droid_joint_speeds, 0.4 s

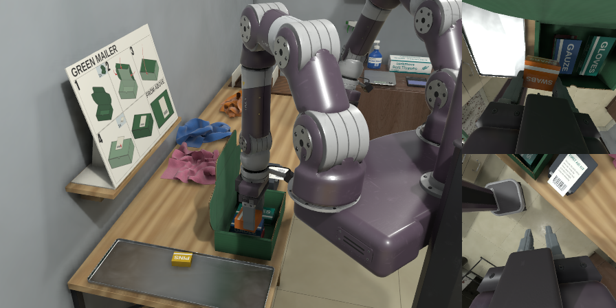R joints 17 34 22 96 25 35 -129, 444 -245 245, 0 26 -97, 100 1 0, 28. L joints -12 38 39 104 5 0 41, 342 127 125, -2 0 -100, 55 -83 -1, 58. Torso joints 949. Base. Camera -405 717 841, 72 -50 -49, -57 -82 0

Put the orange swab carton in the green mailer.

[0.00, 0.01, 0.00, -0.01, -0.01, 0.01, 0.01, 0.71, -0.07, 0.20, -0.34, 0.03, -0.13, 0.10, 0.26, 0.46, -0.001, 0.000, 0.000, 0.000]
